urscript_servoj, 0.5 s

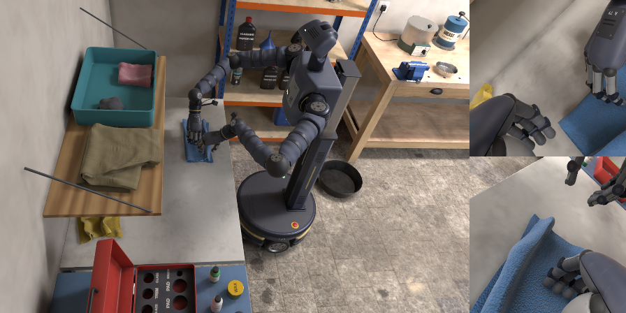R joints 70 20 -89 70 103 -52 -53, 558 7 824, 1 0 -100, -2 100 0, 56, tips 15 11 124, 21 82 125, 4 82 125, -12 82 121, -28 85 109. L joints 80 53 -99 123 34 -64 76, 513 162 908, 8 -1 -100, -98 16 -8, 32, tips 15 -23 124, 21 -70 125, 4 -70 125, -12 -71 122, -28 -73 109. Torso joints 696. Base. Camera 673 1385 2204, -16 -66 -73, -99 9 13
servoj([1.2234, 0.3515, -1.5554, 1.2167, 1.8052, -0.9011, -0.9255]) # right
rq_move(107) # right
set_thumb([0.015, 0.011, 0.124]) # right
set_index([0.021, 0.082, 0.125]) # right
set_middle([0.004, 0.082, 0.125]) # right
set_ring([-0.012, 0.082, 0.121]) # right
set_little([-0.028, 0.085, 0.109]) # right
servoj([1.3943, 0.9278, -1.7224, 2.1401, 0.6009, -1.1099, 1.3214]) # left
rq_move(170) # left
set_thumb([0.015, -0.023, 0.124]) # left
set_index([0.021, -0.070, 0.125]) # left
set_middle([0.004, -0.070, 0.125]) # left
set_ring([-0.012, -0.071, 0.122]) # left
set_little([-0.028, -0.073, 0.109]) # left
set_torso([0.696])
set_base([0.000, 0.000, 0.0000])

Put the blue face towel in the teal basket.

servoj([1.2168, 0.3476, -1.5545, 1.2078, 1.8041, -0.8989, -0.9328]) # right
rq_move(106) # right
set_index([0.021, 0.083, 0.125]) # right
set_ring([-0.012, 0.083, 0.121]) # right
set_thumb([0.015, -0.024, 0.124]) # left
set_ring([-0.012, -0.070, 0.121]) # left
set_little([-0.028, -0.072, 0.110]) # left
set_base([0.000, 0.000, -0.0002])
